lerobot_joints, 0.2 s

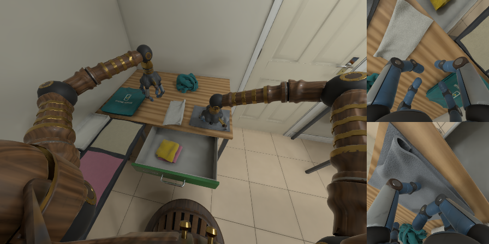R joints 26 99 -118 104 69 -58 -3, 734 -66 806, 35 0 -94, 0 100 0, 54, tips 0 -37 178, -26 0 114, -1 37 179, -140 0 161. L joints 50 86 -84 87 84 -95 32, 769 347 950, 4 1 -100, -100 9 -4, 55, tips 0 37 179, 26 0 169, 0 -37 179, -58 0 179. Torso joints 243. Base. Head 11 49. Camera 115 16 1484, 64 12 -76, 18 -98 0
{"right_j1.pos": 26.5, "right_j2.pos": 99.1, "right_j3.pos": -117.7, "right_j4.pos": 104.2, "right_j5.pos": 68.6, "right_j6.pos": -57.8, "right_j7.pos": -2.7, "right_grip.pos": 28, "right_thumb_x.pos": 0.0, "right_thumb_y.pos": -37.0, "right_thumb_z.pos": 178.3, "right_index_x.pos": -26.0, "right_index_y.pos": 0.0, "right_index_z.pos": 113.5, "right_middle_x.pos": -0.8, "right_middle_y.pos": 36.6, "right_middle_z.pos": 178.5, "right_ring_x.pos": -140.0, "right_ring_y.pos": 0.0, "right_ring_z.pos": 160.6, "left_j1.pos": 50.0, "left_j2.pos": 86.3, "left_j3.pos": -83.7, "left_j4.pos": 87.5, "left_j5.pos": 83.8, "left_j6.pos": -94.6, "left_j7.pos": 31.6, "left_grip.pos": 28, "left_thumb_x.pos": 0.0, "left_thumb_y.pos": 37.1, "left_thumb_z.pos": 178.8, "left_index_x.pos": 26.4, "left_index_y.pos": -0.1, "left_index_z.pos": 168.8, "left_middle_x.pos": 0.4, "left_middle_y.pos": -37.3, "left_middle_z.pos": 178.6, "left_ring_x.pos": -57.8, "left_ring_y.pos": -0.1, "left_ring_z.pos": 179.4, "t1.pos": 243.0, "forward.pos": 0.0, "left.pos": 0.0, "turn_left.pos": 0.0, "pan.pos": 10.6, "tilt.pos": 49.0}

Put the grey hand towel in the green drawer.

{"right_j1.pos": 26.5, "right_j2.pos": 99.4, "right_j3.pos": -116.9, "right_j4.pos": 103.1, "right_j5.pos": 71.6, "right_j6.pos": -58.1, "right_j7.pos": -5.2, "right_grip.pos": 28, "right_thumb_x.pos": 0.0, "right_thumb_y.pos": -37.3, "right_thumb_z.pos": 178.4, "right_index_x.pos": -26.2, "right_index_y.pos": 0.0, "right_index_z.pos": 113.8, "right_middle_x.pos": -0.2, "right_middle_y.pos": 37.7, "right_middle_z.pos": 178.8, "right_ring_x.pos": -139.6, "right_ring_y.pos": 0.0, "right_ring_z.pos": 160.8, "left_j1.pos": 50.3, "left_j2.pos": 85.5, "left_j3.pos": -83.8, "left_j4.pos": 92.1, "left_j5.pos": 82.2, "left_j6.pos": -93.4, "left_j7.pos": 29.3, "left_grip.pos": 28, "left_thumb_x.pos": 0.0, "left_thumb_y.pos": 37.2, "left_thumb_z.pos": 178.8, "left_index_x.pos": 18.4, "left_index_y.pos": -0.1, "left_index_z.pos": 164.3, "left_middle_x.pos": 0.4, "left_middle_y.pos": -37.4, "left_middle_z.pos": 178.5, "left_ring_x.pos": -58.0, "left_ring_y.pos": -0.1, "left_ring_z.pos": 179.5, "t1.pos": 243.0, "forward.pos": -0.2, "left.pos": -0.1, "turn_left.pos": 0.0, "pan.pos": 10.6, "tilt.pos": 49.0}
